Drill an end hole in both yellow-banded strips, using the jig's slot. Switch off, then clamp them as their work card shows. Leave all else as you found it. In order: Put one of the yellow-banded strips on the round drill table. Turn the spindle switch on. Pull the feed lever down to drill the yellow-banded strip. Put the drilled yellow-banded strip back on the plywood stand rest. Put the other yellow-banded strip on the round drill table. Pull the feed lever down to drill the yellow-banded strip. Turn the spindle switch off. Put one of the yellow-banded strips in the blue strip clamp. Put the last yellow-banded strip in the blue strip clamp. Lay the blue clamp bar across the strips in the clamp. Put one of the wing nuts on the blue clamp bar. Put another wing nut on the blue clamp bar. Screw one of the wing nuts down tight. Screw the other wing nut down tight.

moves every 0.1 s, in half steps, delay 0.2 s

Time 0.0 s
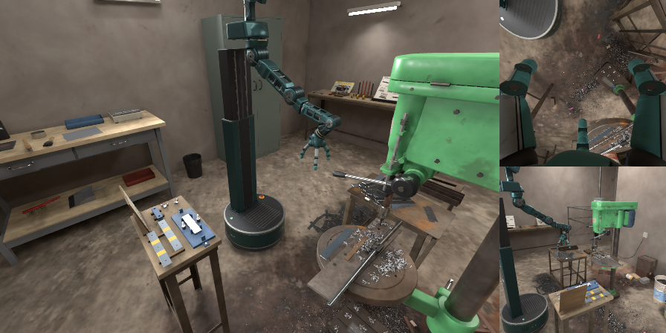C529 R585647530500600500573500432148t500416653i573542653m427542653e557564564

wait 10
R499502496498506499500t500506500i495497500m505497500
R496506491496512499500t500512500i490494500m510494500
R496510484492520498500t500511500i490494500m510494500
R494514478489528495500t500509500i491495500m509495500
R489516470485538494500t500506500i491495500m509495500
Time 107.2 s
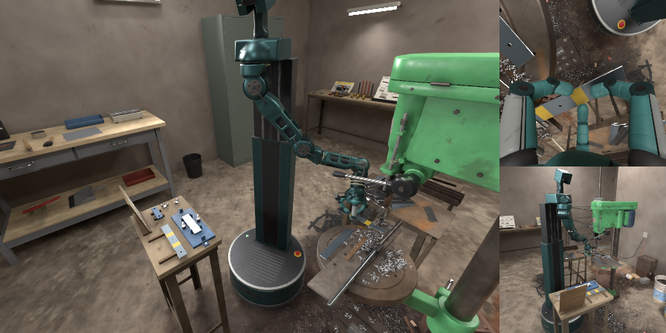C529 R613685458500600502533498594031t500475637i518511634m478513637e558607489

Rm504496498
Rm504496498
Rm504496498
Rm504496498
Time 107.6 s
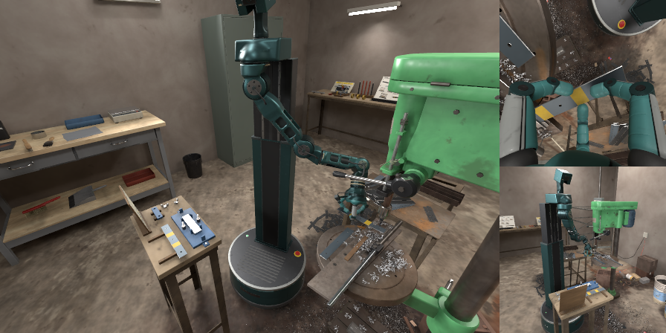C529 R613685458500600502533498594031t500475637i518511634m478513637e558607489

Rm504496498
Rm504496498
Rm504496498
Rm504496498
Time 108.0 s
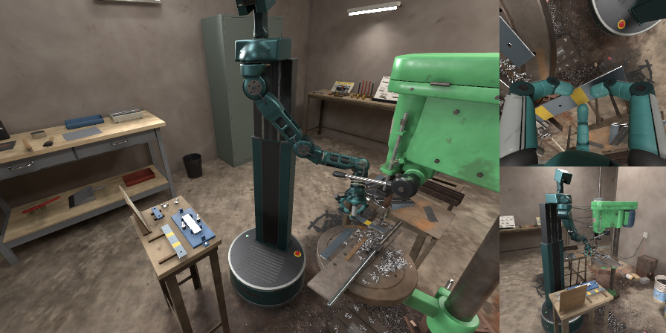C529 R613685458500600502533498594031t500475637i518511634m478513637e558607489

Rm504496498
Rm504496498
Rm504496498
Rm504496498
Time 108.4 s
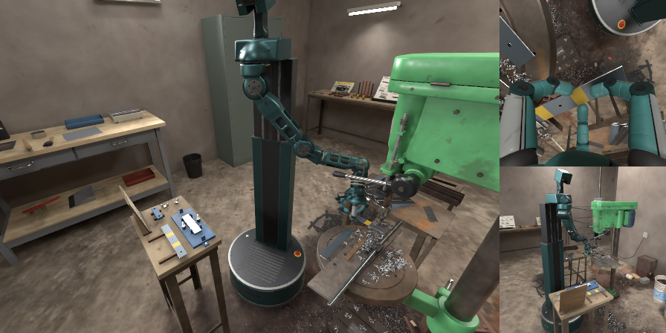C529 R613685458500600502533498594031t500475637i518511634m478513637e558607489

Rm504496498
hold
hold
hold
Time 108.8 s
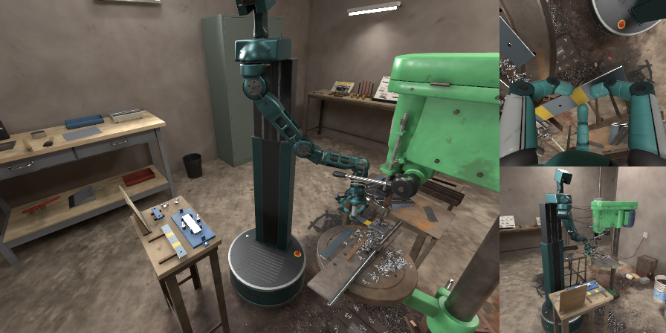C529 R613685458500600502533498594031t500475637i518511634m478513637e558607489

hold
hold
hold
hold
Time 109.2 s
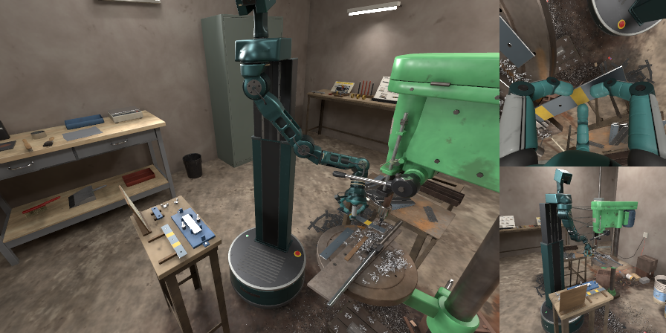C529 R613685458500600502533498594031t500475637i518511634m478513637e558607489

hold
hold
hold
hold
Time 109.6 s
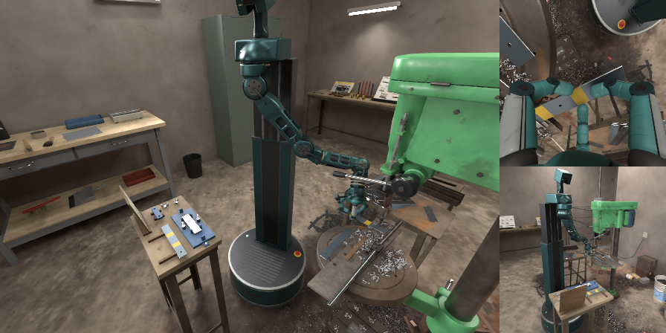C529 R613685458500600502533498594031t500475637i518511634m478513637e558607489

R505498495503500503500
R505498495507500506500m503497498
R503500495507500506500t500501500m501499500
R503500497505500503500t500499500m499500500
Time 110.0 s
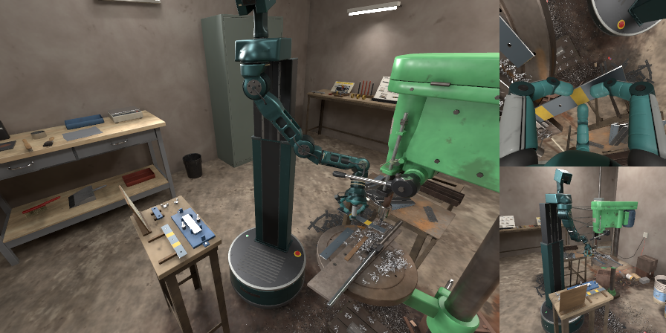C529 R613684458497600505533497594031t500475637i518511634m478513637e560605487

Rt500498500i501501500m499501500
Rt500498499i502501500m498501500
Rt500497500i503502500m497501500
R498500499t500494500i506504501m495503501
